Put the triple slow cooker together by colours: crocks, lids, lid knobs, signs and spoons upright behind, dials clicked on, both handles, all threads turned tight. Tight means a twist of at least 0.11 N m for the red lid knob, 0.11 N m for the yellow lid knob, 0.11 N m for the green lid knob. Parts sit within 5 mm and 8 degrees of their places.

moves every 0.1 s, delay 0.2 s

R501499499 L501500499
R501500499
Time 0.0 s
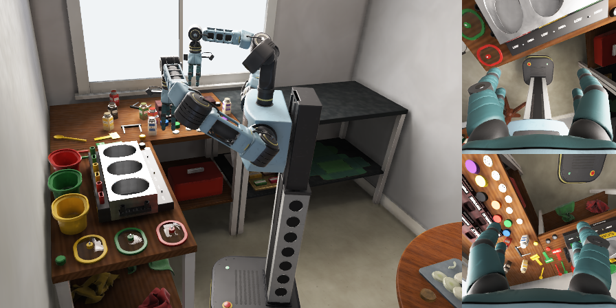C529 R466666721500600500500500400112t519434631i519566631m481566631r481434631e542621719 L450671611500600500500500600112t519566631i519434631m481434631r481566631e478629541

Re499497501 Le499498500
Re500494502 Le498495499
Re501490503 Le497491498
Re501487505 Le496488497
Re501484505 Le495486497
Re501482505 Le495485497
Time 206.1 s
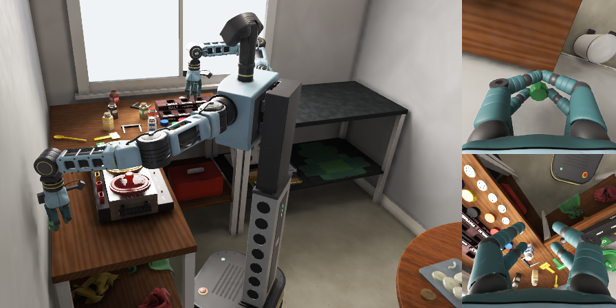C529 R465686718500600500480500402040t519472631i519528631m481528631r481472631e539630740 L375712505499600500558501419000t518508624i519499621m481480630r481520630e452648510

L511469561500510499500t500504502i500495502m500520492r500480492
L512482568500510500500t500510504i500486506m500510497r500490497
L513491572500511500500t500514505i500481507m500503499r500497499
Re499501500 L513496573501511499500t500504502i500493503m500513496r500487496e487496510
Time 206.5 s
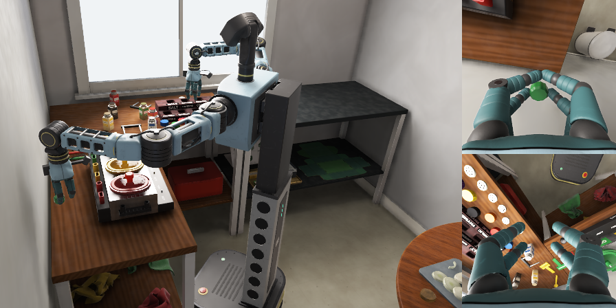C529 R465686718500600500480500402040t519472631i519528631m481528631r481472631e539630740 L377698523499600499549500413001t519512627i519494624m481479631r481521630e453646509

L513499574501512499500t500484492i500521488m500535482r500465482
L513499574501511499500t500468480i500541467m500549462r500451463
L513499574501511500500t500471481i500539467m500550459r500450459
L514499574501511500500t500482489i500524480m500548463r500452463
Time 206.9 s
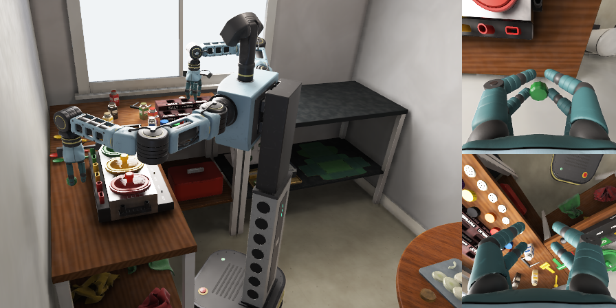C529 R465686718500600500480500402040t519472631i519528631m481528631r481472631e539630740 L380697543499600499539500408000t519510626i519495623m481480631r481521630e451645511

L514500573501512500500t500488493i500517488m500543471r500457471
L514500573501512499500t500494497i500510494m500536479r500464479
L513500572501512499500t500499500i500502499m500529486r500471486
L513499572501511500500t500505503i500494503m500520492r500480492e474496539
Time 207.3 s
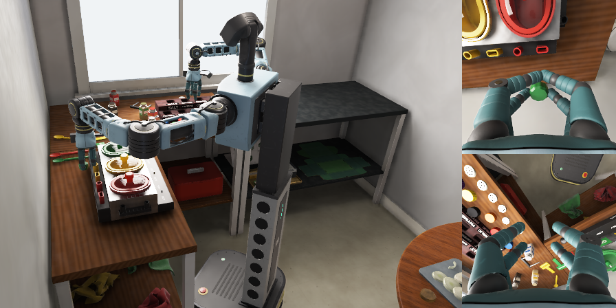C529 R465686718500600500480500402040t519472631i519528631m481528631r481472631e539630740 L382697567499600499527500404000t519508624i519499621m481480630r481520630e443644517

L513499572501511500500t500511505i500486506m500510497r500489497e475494543
L513499572501510500500t500514506i500480508m500503500r500497500
L514500572501510500500t500497499i500503499m500524490r500476490
L513499572501510500500t500477487i500529480m500543473r500457473
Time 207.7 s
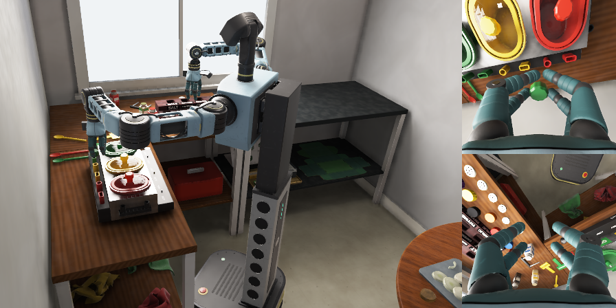C529 R465686719500600500480500402040t519472631i519528631m481528631r481472631e539630740 L385697591500600500515500401008t519515628i519491625m481479631r481521631e434643529

L513499572501509500500t500467477i500542464m500551458r500449458
L513499571501509500500t500476484i500532472r500450459
L513499571501508501500t500485491i500520485m500546467r500454467
L513500570501507501500t500491495i500512492m500540475r500460475
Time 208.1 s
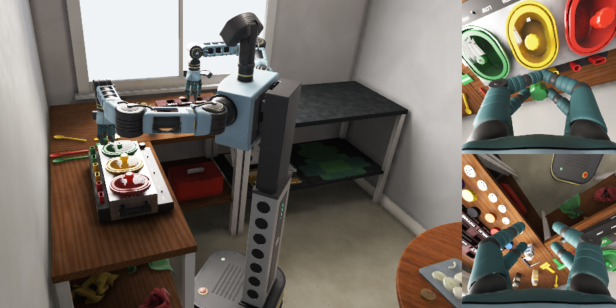C529 R465686719500600500480500402040t519472631i519528631m481528631r481472631e539630740 L388697614500600500504500400000t519508624i519499620m481480631r481520630e427643545

L512500567500506501500t500496499i500505498m500533483r500467483
L511502561500505501500t500502501i500497502m500525489r500475489
L510506551501504501500t500508504i500489506m500515495r500485495
L507510537501503501500t500513505i500481507m500505498r500495498
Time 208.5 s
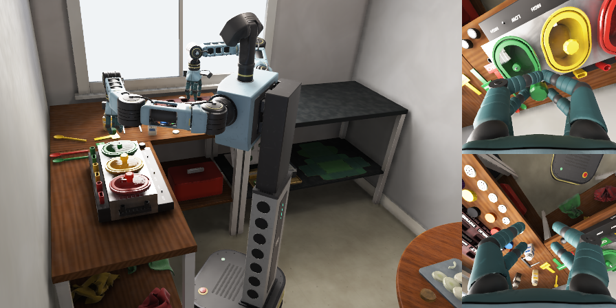C529 R465686719500600500480500402040t519472631i519528631m481528631r481472631e539630740 L390697637500600500496500400000t519509625i519499621m481480631r481521630e424643565

L504514522t500506503i500491505m500513496r500487496
L502513510501501500500t500486493i500517490m500535482r500466482
Lt500469481i500539469m500549463r500451463
Lt500471481i500538467m500550459r500450459
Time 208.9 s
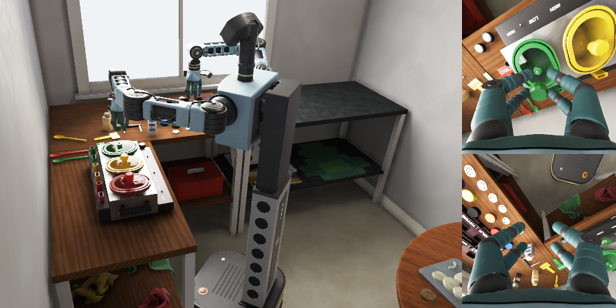C529 R465687719500600500480500402040t519472631i519528631m481528631r481472631e539630740 L392701650500600500493500400011t519516628i519489626m481479631r481521631e426644580

Lt500483489i500524480m500548463r500452463
Lt500488493i500516488m500543471r500457471
Lt500494497i500509494m500536479r500464479
Lt500499500i500502499m500529486r500471486
Lt500505503i500493504m500520492r500480492
L500500497t500511505i500485507m500510497r500489497
Lt500515505i500480508m500503499r500497499
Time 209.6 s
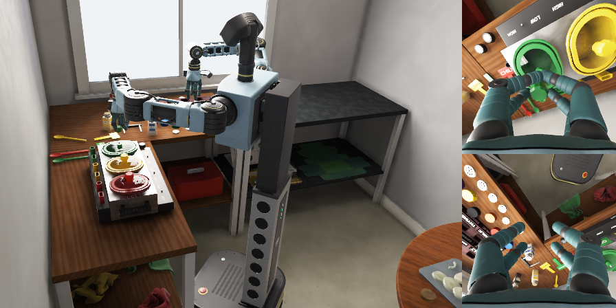C529 R465687719500600500480500402040t519472631i519528631m481528631r481472631e539630740 L392702650500600500492500400000t519509625i519498621m481480631r481521630e426645581

Lt500497499i500504498m500524490r500476490
Lt500477487i500529479m500543472r500457473
L501499498t500466478i500542464m500551459r500449459
Lt500476484i500531473
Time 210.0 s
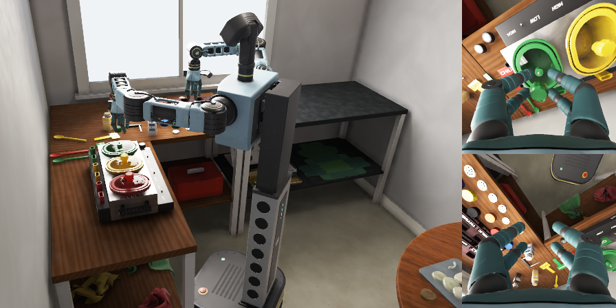C529 R465687719500600500480500402040t519472631i519528631m481528631r481472631e539630740 L392702650500600501492500400019t519520630i519484627m481479631r481521631e426645580

Lt500485491i500519486m500546467r500454467
Lt500491495i500512493m500540475r500460475
Lt500497499i500505499m500533483r500467483
Lt500502501i500497502m500525489r500476489
Lt500508504i500489506m500515495r500485495
L501500498t500513506i500481508m500505499r500495499
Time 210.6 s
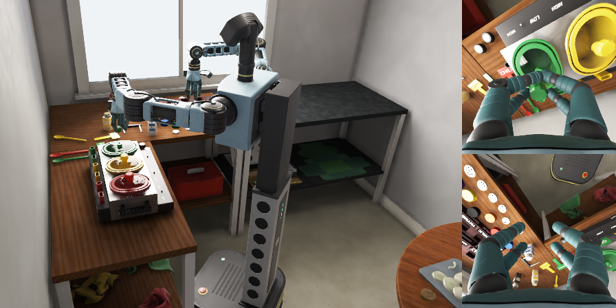C529 R465687719500600500480500402040t519472631i519528631m481528631r481472631e539630740 L392702650500600500492500400000t519510625i519498621m481480630r481521630e425645580

L501504498t500508504i500488506m500510497r500490497
L501510498t500488493i500516491m500533483r500467483
L501518499t500470481i500538470m500548464r500452464
L502524499t500469479i500539466m500550459r500450459
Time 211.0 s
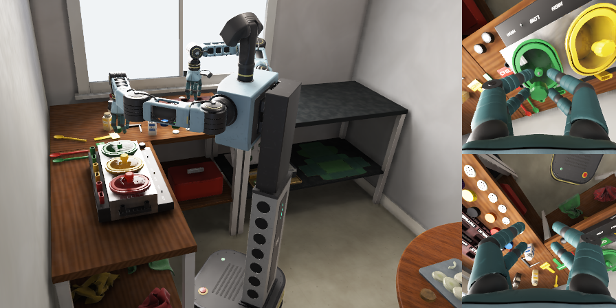C529 R465687719500600500480500402040t519472631i519528631m481528631r481472631e539630740 L392703650500600500492500400013t519517629i519487627m481479631r481521631e425646580

L502525499t500482488i500525479m500549462r500451462
L501521498t500488493i500517488m500543471r500457471
L501518498t500493497i500509495m500537479r500463479
L501515498t500499500i500502499m500530486r500471486
